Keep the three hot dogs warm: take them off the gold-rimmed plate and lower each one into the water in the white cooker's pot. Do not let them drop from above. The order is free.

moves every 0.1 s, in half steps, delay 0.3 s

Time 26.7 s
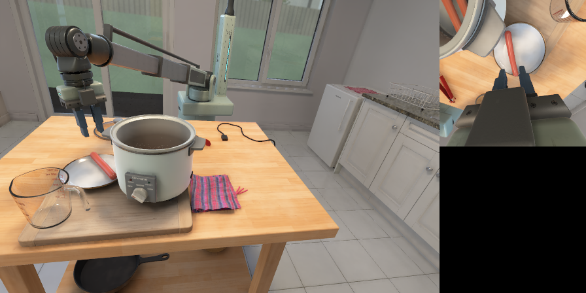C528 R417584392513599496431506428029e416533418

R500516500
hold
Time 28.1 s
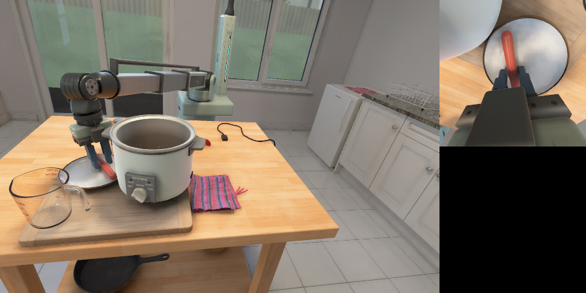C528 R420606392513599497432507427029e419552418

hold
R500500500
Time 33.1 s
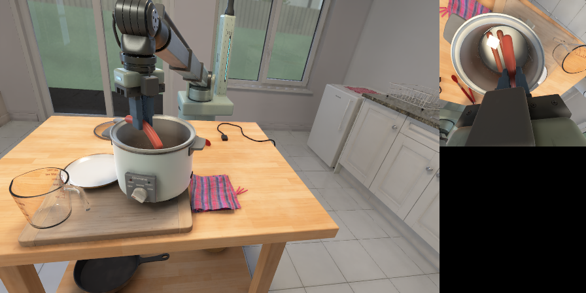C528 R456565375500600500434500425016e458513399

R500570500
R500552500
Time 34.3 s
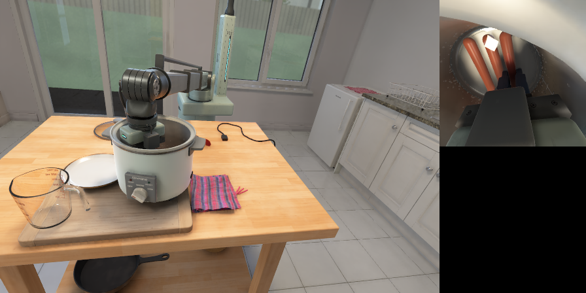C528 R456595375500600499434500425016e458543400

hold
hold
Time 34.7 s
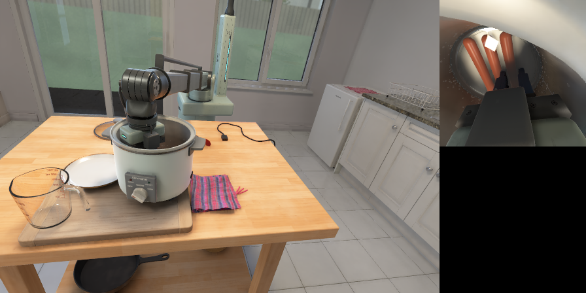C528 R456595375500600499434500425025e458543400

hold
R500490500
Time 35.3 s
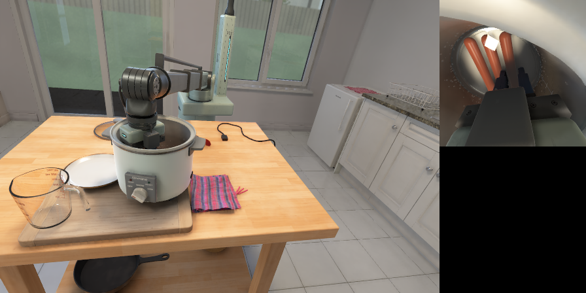C528 R456594375500600500434500425025e458542400

R500402500500500500540
R501398502502500499540
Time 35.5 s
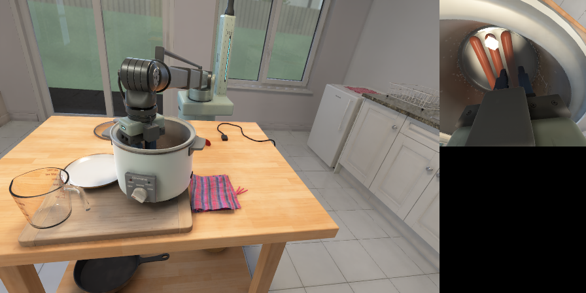C528 R456588375500600499434500425025e458538400

R500402504502500499539
R500416522
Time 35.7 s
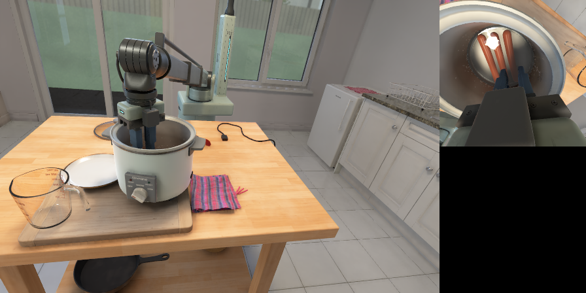C528 R456578375500600499434500425026e458529400

R502434542
R503464557498500501500
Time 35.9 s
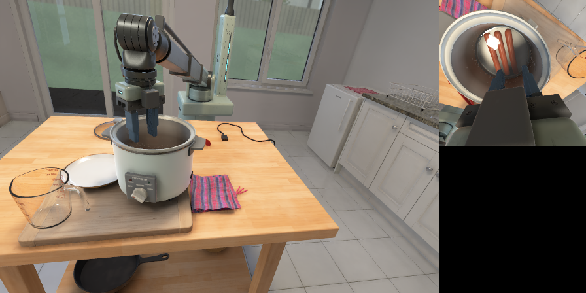C528 R457567376501600500434500425044e458519400

R504484559
R503498546
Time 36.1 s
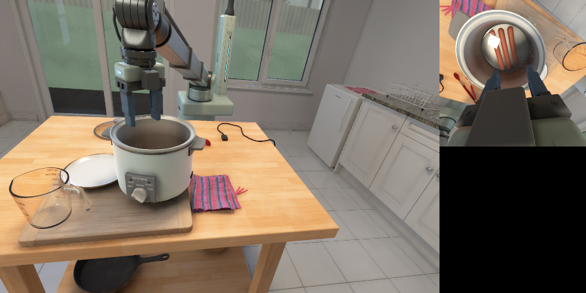C528 R457559378501600500434500425062e458511401

R501500530
R501500513
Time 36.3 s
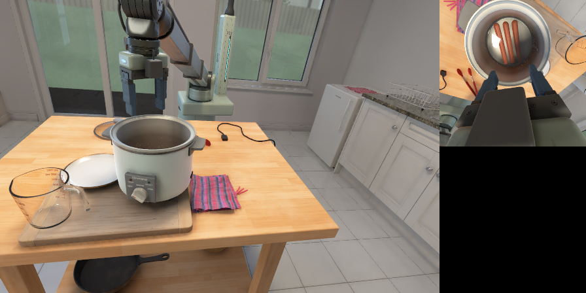C528 R457555385500600499434500425070e458507407

hold
R500500500
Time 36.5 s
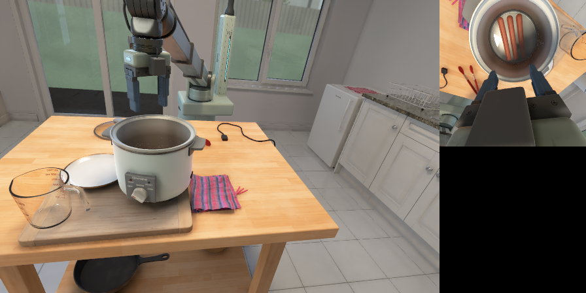C528 R457555389500600499434500425070e459507412

hold
hold
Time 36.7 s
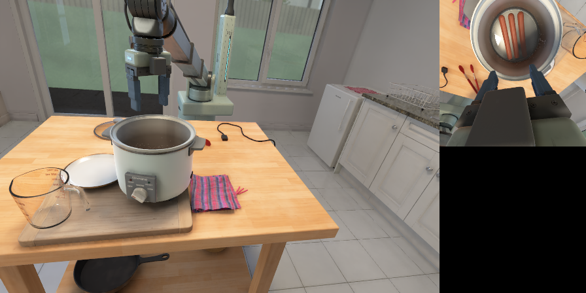C528 R457555390500600499434500425070e459507414

hold
hold
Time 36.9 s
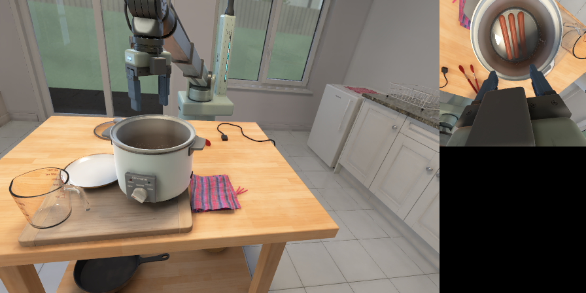C528 R457555390500600499434500425070e459507414

hold
hold
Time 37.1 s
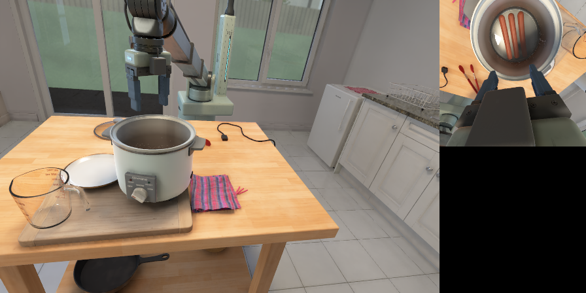C528 R457555390500600499434500425070e459507414

hold
hold
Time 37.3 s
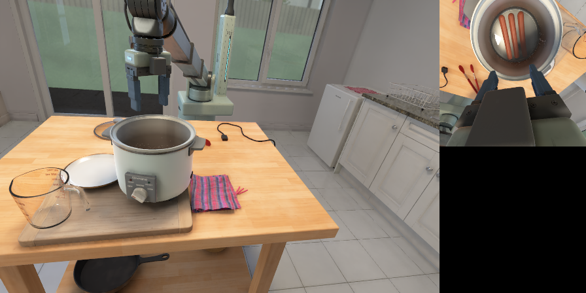C528 R457555390500600499434500425070e459507414

hold
hold
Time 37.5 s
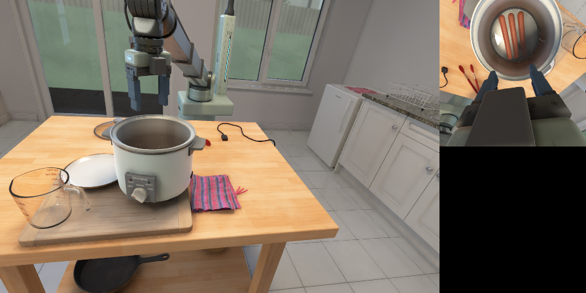C528 R457555390500600499434500425070e459507414

hold
hold
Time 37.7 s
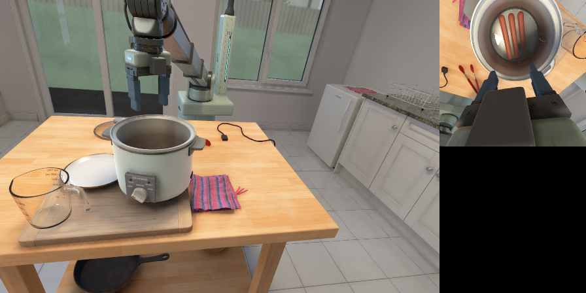C528 R457555390500600499434500425070e459507414

hold
hold
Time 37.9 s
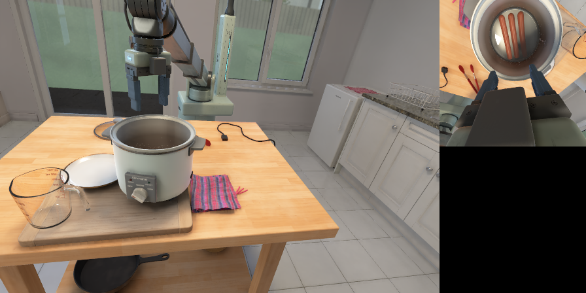C528 R457555390500600499434500425070e459507414

hold
hold
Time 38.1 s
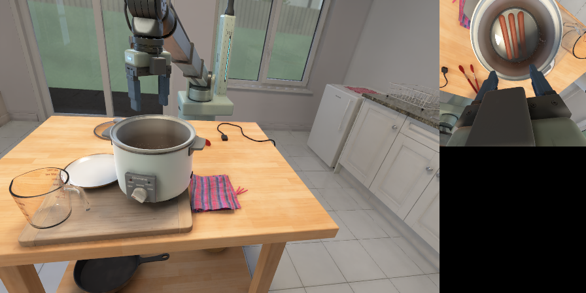C528 R457555390500600499434500425070e459507414

done
